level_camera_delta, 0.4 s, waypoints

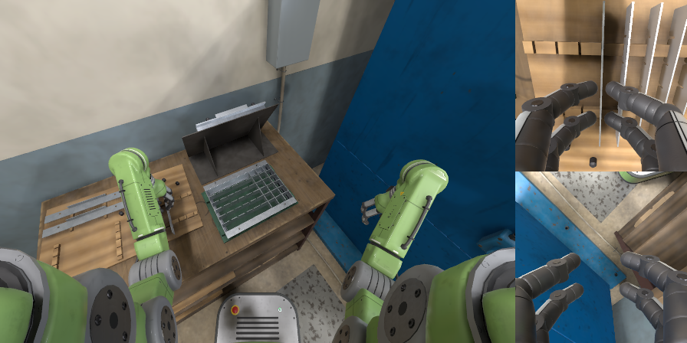R 419 661 287, 0 100 0, -97 0 22, 40, tips 18 -28 146, 18 28 147, -18 28 147, -18 -28 147. L -357 687 352, 0 100 0, -90 0 -44, 7, tips 19 12 146, 18 -12 147, -18 -12 147, -18 12 146. Base. Head 0 53. Camera 768, 0 80 60, 100 -1 0

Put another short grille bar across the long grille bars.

R500500500500500500501t500500500i500500500m500500500r500500500 L499540501500500500499t500500500i500500500m500500500r500500500 B500500500
